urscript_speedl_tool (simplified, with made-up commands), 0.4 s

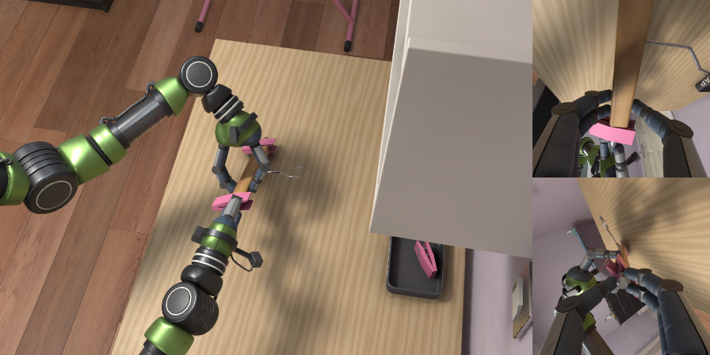R -79 1141 711, 18 46 87, -34 86 -39, 8, tips 0 -13 145, 12 12 146, -12 13 146. L -64 1178 792, 6 81 -58, 98 -15 -11, 22, tips 0 20 145, 12 -18 146, -12 -19 146. Base. Camera 1308, -1 82 57, 100 1 0

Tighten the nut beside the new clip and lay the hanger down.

right: speedl(in_tool([0.001, 0.000, 0.001, 0.00, 0.00, -0.22]), a=5)
right: rq_move(241)
right: set_thumb([0.000, -0.026, 0.011])
right: set_index([0.000, 0.023, 0.010])
right: set_middle([0.000, 0.021, 0.008])
left: speedl(in_tool([0.000, 0.000, 0.000, 0.00, 0.00, 0.00]), a=5)
left: rq_move(240)
left: set_thumb([0.000, 0.000, 0.000])
left: set_index([0.000, 0.000, 0.000])
left: set_middle([0.000, 0.000, 0.000])
set_base([0.000, 0.000, 0.000])
